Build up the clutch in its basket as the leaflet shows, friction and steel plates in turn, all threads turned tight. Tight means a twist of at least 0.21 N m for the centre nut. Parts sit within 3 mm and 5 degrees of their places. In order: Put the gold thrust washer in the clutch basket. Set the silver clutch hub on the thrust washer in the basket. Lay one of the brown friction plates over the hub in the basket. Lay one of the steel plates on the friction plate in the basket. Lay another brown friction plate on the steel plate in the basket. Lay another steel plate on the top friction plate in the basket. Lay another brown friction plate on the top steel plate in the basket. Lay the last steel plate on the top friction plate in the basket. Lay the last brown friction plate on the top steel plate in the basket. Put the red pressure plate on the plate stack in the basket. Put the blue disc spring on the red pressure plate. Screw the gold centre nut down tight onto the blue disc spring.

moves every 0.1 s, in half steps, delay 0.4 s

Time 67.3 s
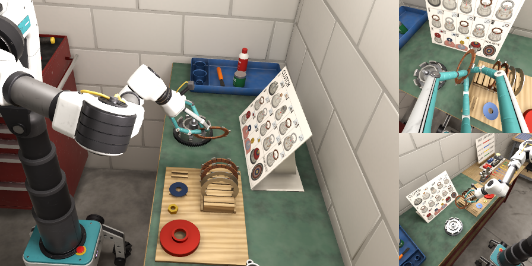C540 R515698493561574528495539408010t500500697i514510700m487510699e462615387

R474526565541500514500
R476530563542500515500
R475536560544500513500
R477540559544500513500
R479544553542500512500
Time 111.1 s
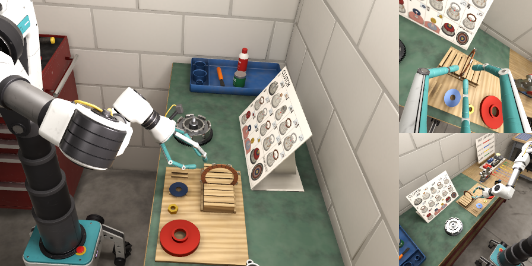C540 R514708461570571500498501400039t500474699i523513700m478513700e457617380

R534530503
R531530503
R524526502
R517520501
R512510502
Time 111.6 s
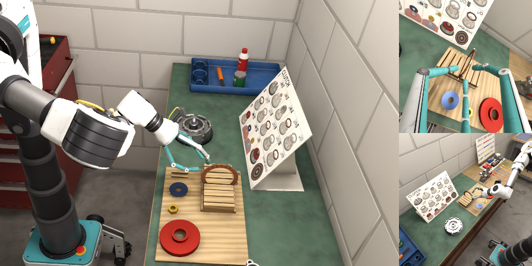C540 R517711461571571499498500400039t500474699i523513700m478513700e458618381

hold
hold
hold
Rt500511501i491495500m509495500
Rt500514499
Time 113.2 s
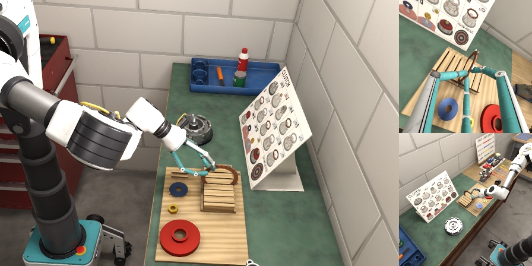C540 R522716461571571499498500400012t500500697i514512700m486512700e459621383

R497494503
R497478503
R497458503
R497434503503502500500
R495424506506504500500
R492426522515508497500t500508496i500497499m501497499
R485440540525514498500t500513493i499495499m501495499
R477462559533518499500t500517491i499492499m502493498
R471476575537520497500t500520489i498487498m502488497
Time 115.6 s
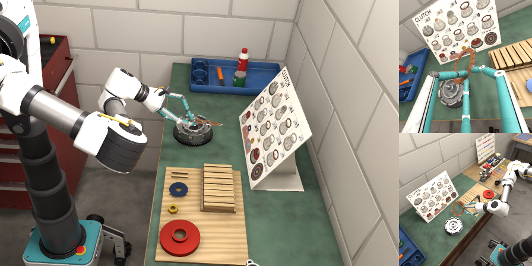C540 R507702506579559518463569437011t500501695i514510700m486511700e464648407

R472534571537518497500
R479532556529516496500
R486528538523512498500
R490518521e489516517
R495508509
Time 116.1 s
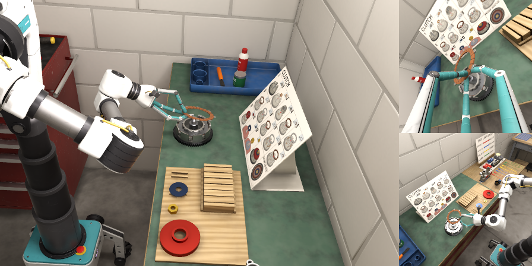C540 R500709527584550521456585472011t500501695i514510700m486511700e458665424

R497502503501500498500
hold
hold
R497514500499500504500
R498530499499502507500
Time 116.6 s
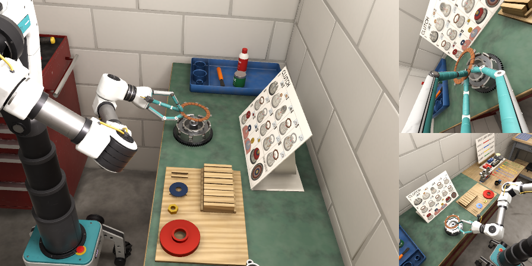C540 R497714535586546522456589489011t500501695i514510700m486511700e453673432

R500544500498502509500
R500546500498502509500
R499542502
R499536502
R497530503499500502500
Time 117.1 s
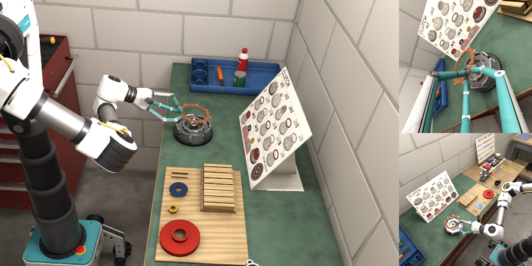C540 R497716535586546522455589489011t500501695i514510700m486511700e453674431

R497522503
hold
hold
hold
Rt500504500i499498500m500498500
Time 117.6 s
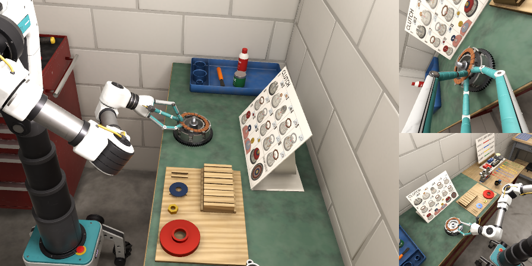C540 R497726534584551520451586489011t500501695i514510700m486511700e451676432

Rt500501500i500499500m500499500
Rt500500499i501500500m499500500
Rt500499499
Rt500499499i502500499m498500499
R497500500t500498500i503500500m497500500
R490500499t500492501i505501500m495501500
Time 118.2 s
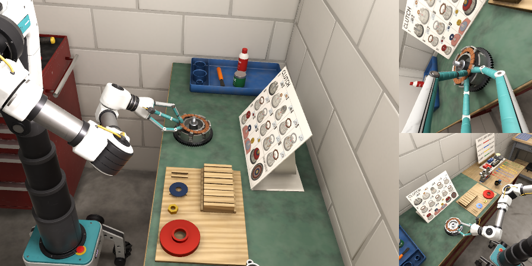C540 R497728534584551520450586488012t500500696i514512701m486512700e450677432

R481498497t500486503i504500500m496500500
R475490495500500503500t500488503i502499499
R475484495499500504500t500493502m499499499
R481476497497500513500t500497501
R490474499495500519500t500498501m501499500
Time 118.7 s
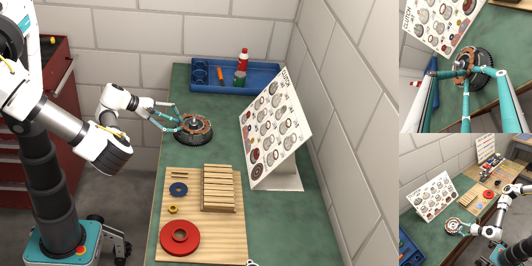C540 R497728534584551520450586488019t500495696i517512701m483512700e450677432

R494474500493500520500i499499500m502498500
R497478497494502516500i497498500m503498500
R497480482498504514500
R496480458501508514500
R502478426501512517500
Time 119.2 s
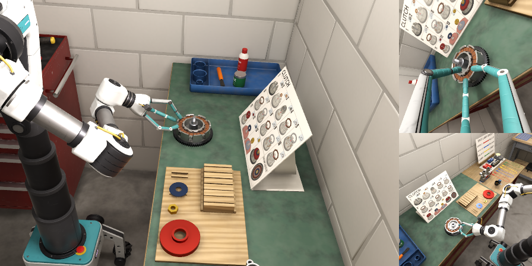C540 R492725533580557519445582487029t500482699i519511700m480512699e450676431

R506480400500516521500e503484416
R509482384501518524500
R509484377502518525500
R512486374502518528500
R512488374502520528500
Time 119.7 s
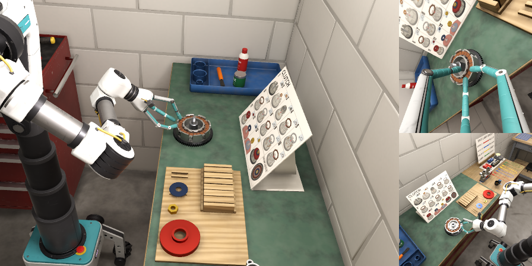C540 R492721526573567516434574489025t500481699i516510700m483510699e452674425

R514490375501520527500
R514494375501520527500
R515494374501518527500
R515496374502518528500
R515496374502518528500
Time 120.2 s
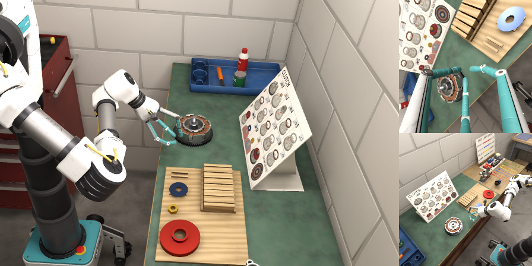C540 R494719498560580508420560500025t500481699i516510700m483510699e449670402

R515496374501520527500
R516498375501520527500
R516498375501520527500
R516500375504518527500
R516502372504518527500
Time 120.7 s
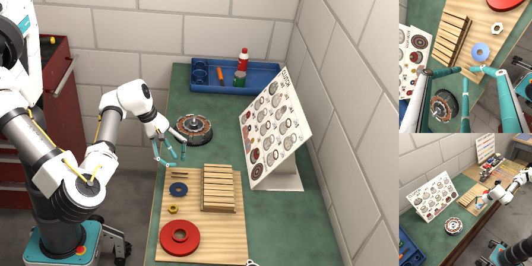C540 R496719472544590503411543512025t500481699i516510700m483510699e442661380

R516504372502520528500
R516506375501520527500
R516510382502518525500
R515514392502516523500
R511516415500512518500
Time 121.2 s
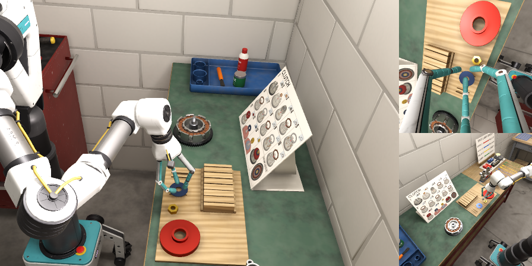C540 R498720440523597500406522527025t500481699i516510700m483510699e433650364

R506518440500510516500
R503512469
hold
hold
hold
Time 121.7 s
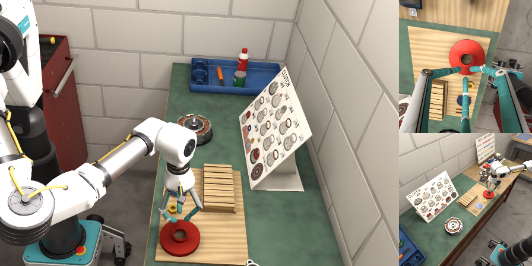C540 R501723416505600500408505539025t500481699i516510700m483510699e427644357

R497506503t500497500i503501500m498501500
R497514503t500491500i507504500m493504500
R499520502t500486500i512507500m488507500
R499522502t500487500i511507500m489506500
R499522502m493504500
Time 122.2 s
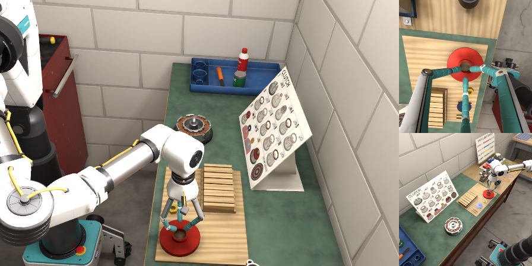C540 R501725410500600500409500542025t500481699i516510700m483510699e427644357

R497522503
R497520503
R497522503
R499524502
R499524502
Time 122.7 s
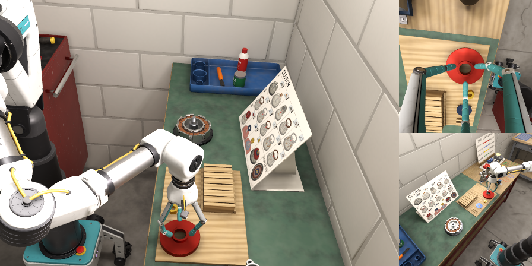C540 R501729410500600500409500542055t500466700i529517700m471517699e427646357

R499516502
hold
hold
Rt500503500i498498500m502499500
Rt500508500i493496500m507496500
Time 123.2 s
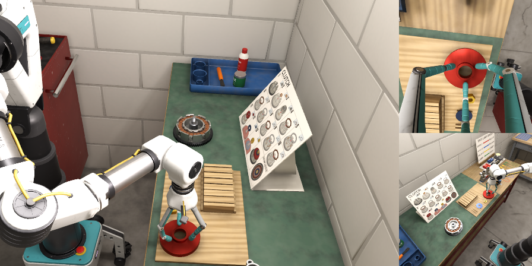C540 R501735410500600500409500542058t500464700i530518700m470518699e427648358

Rt500512500i490494500m510494500
Rt500512500i490494500m510494500
Rt500502499i499499499m501499499
R496498502t500513495i482489494m518489494
R499490502t500527490i466480486m534479486
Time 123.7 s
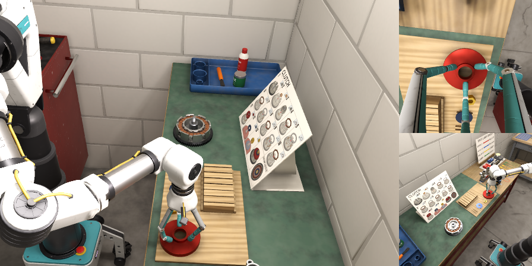C540 R501736410500600500409500542052t500468700i529516699m472516699e427648359

R499476504498498499500t500536486i456474479m544473479
R500456518498494499500t500535487
R500442537500488500500e517476501
R503432565500480500500i457473479m544473479e532480514
R505432590500476500500t500533489
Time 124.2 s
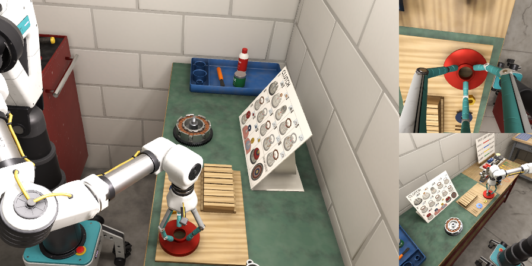C540 R501736410500600500409500542042t500473698i524515699m476515699e427648358

R504438610500472500500
R504444619500472500500
R505452622500472500500
R505458624500472500500
R505462627500472500500
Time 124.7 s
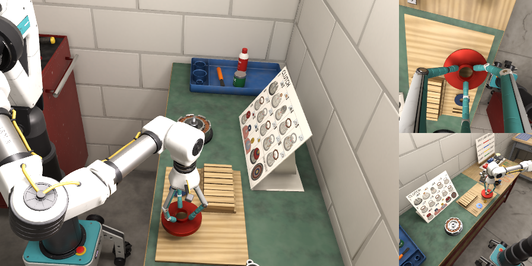C540 R502724422500600500405500530042t500474698i523515699m476515699e432645361

R505466627500472500500
R505468627500472500500
R505472627500472500500
R507474629501470498500
R505478627501470498500
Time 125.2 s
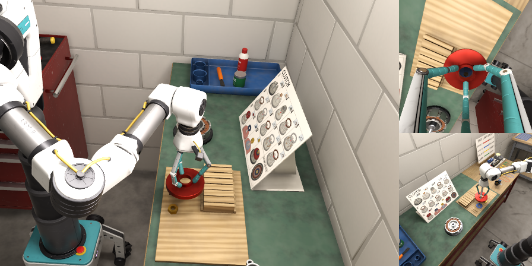C540 R504715449500600500400500509042t500474698i523515699m476515699e447646375

R507482629501472498500
R505484630500472500500m545474478
R505488630500472500500
R505490630501472498500
R504494629501472498500
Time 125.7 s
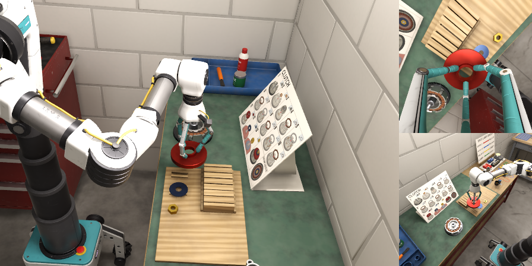C540 R506710474500600500401500489042t500474698i523515699m476515699e460646396

R504496629501472498500
R505500630501472498500
R505506627501472498500
R505512622501472498500
R504514610501476498500
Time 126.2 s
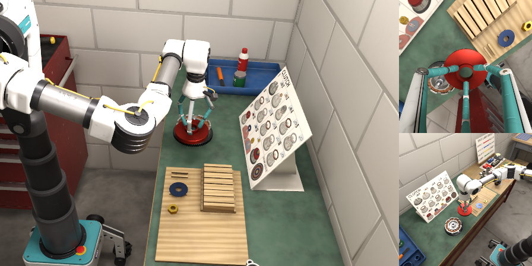C540 R508708506500600500406500466042t500474698i524515699m476515699e468644421

R503518586500480497500
R501520561500486497500
R500512531501492498500
R500504513t500532489i456473478m544473478
hold
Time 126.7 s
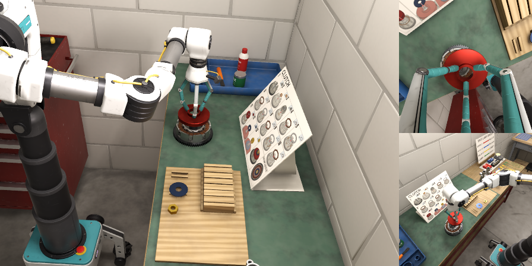C540 R509711530500600500414500448042t500474698i524515699m476516699e469641448

hold
hold
hold
hold
R497496497
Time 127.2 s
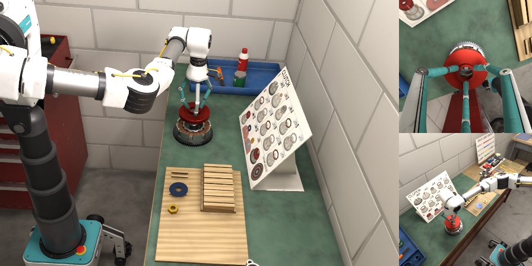C540 R510714538500600501418500443042t500474698i524515699m476515699e467641456

hold
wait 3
R497504500497498503500
R499512502496498505500
R499520502496498505500
R499524502
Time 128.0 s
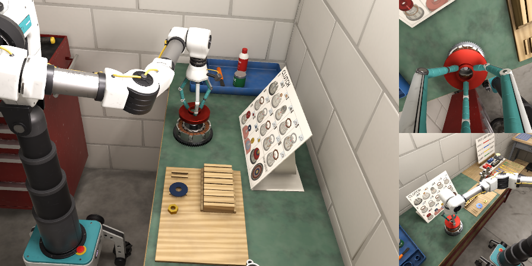C540 R510714538500600501418501443042t500474698i524515699m476515699e467641455

R496528502
R497530500
R497530500
R499530502t500531490i456474478e497506513
R499528502
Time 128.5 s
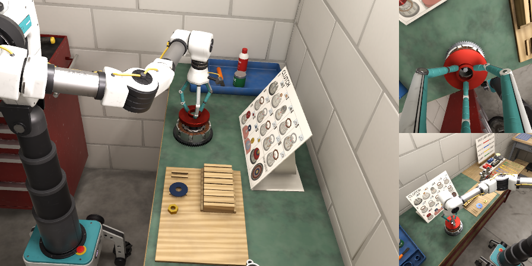C540 R510717538498600499419497442042t500474698i523515699m476515699e466642458

R497524500
R497518500
R497512500
R497506500
hold
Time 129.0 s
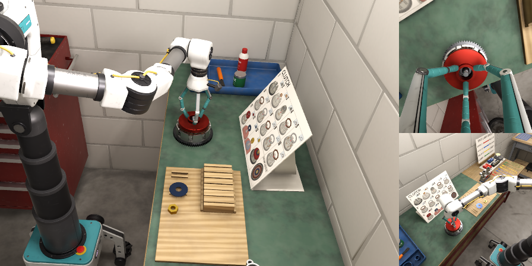C540 R510726538498600499419497442042t500474698i523515699m476515699e465645460

hold
R497498500t500524493i466479485m535480485
Rt500508498i488493496m513493496
Rt500499500i501500500m499500500
Rt500499500i501501500m499501500
Rt500499500i501501500m499501500
R499496502t500498500i501501500m499501500
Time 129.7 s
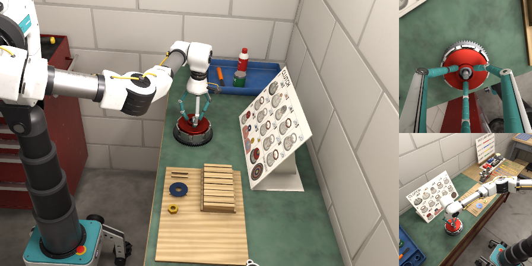C540 R510728538498600499419498442043t500473698i524515699m475515699e464646460

R497486500t500494500i505502500m496502500
R497474500t500488501i510505500m491505500
R496466489498502499500i509504500m492504500
R495466475498506499500i505502500
R490472447500512500500
R486478420500516500500
R483484396500520500500
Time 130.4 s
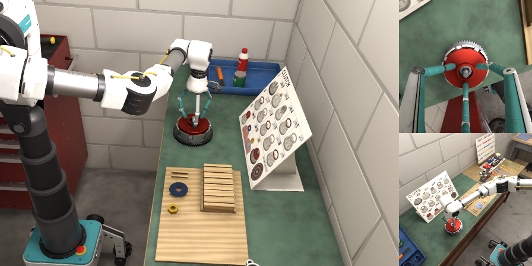C540 R510726538498600499419498442064t500462699i533520699m467520699e464645459

R481488382500520500500
R478492377500522500500
R479496375500522500500
R479498375500524500500
R479502375500524500500e478506380
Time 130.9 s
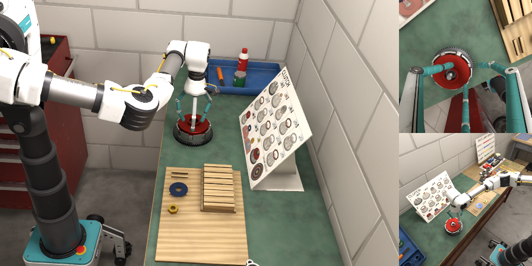C540 R508721522499600499413498451069t500459699i535521699m465521699e467646444

R478504377500524500500
R480506378500522500500
R480508378499522502500
R480512378499522502500
R479516385500522500500
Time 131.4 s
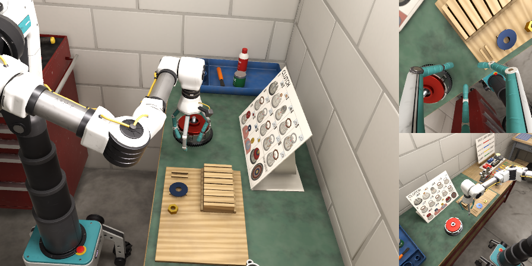C540 R504720494500600500405500467069t500459699i535521699m465521699e465649414

R481518395498520499500
R485522419498516499500
R491524443498512499500
R493518471
R496508489
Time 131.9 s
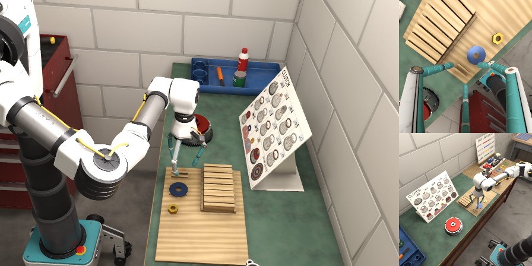C540 R500723470500600500402500482069t500459699i535521699m465521699e455650390

hold
hold
hold
hold
R499498504
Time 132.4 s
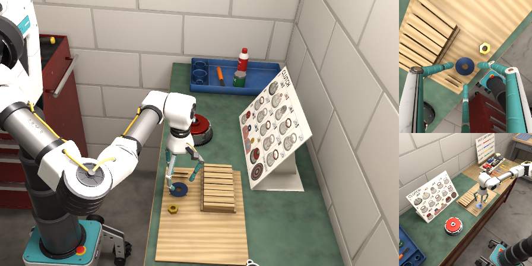C540 R498727457500600500400500491069t500459699i535521699m465521699e448651380

hold
R499498504
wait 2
R499514502
R500530503
R499544502
R499546502
